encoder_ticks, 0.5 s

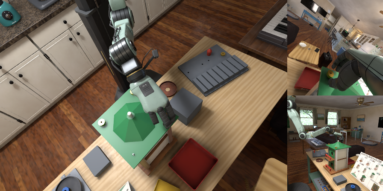R joints 43 16 99 17 -65 -20, 597 -380 348, 24 -10 -96, 88 -39 26, 36, tips 19 29 149, 31 83 150, 9 84 150, -13 49 80. Torso joints 826. Base. Camera 770 -559 915, -43 31 -85, 78 60 -18
2541,2229,3171,2242,1309,1826,36,19,29,149,31,83,150,9,84,150,-13,49,80,826,0,0,2048

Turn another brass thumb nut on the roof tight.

2528,2239,3161,2227,1305,1839,36,19,29,149,31,84,150,9,84,150,-14,48,79,826,0,0,2048
